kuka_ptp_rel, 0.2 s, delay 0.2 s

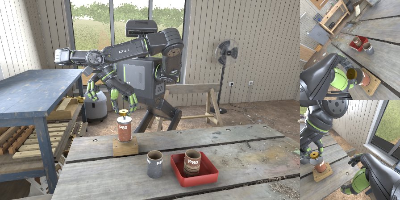R joints 105 25 -84 126 -118 81 -56, 403 55 190, 7 51 -86, 99 -14 0, 69, tips 15 4 125, 24 89 125, 7 88 125, -10 40 66, -21 39 59. L joints 128 23 -127 87 114 -111 159, 463 229 175, -1 1 -100, 37 -93 -1, 29, tips 15 -23 124, 24 -67 125, 6 -67 125, -10 -43 56, -22 -42 51. Torso joints 220. Base. Camera 943 647 441, -80 -50 -33, -53 84 2

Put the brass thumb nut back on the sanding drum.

R: GRIP(69.3)
L: PTP_REL {A1 -0.04, A2 0.14, A3 0.02, A4 0.53, A5 0.04, A6 0.18, A7 0.43}
L: GRIP(14.2)
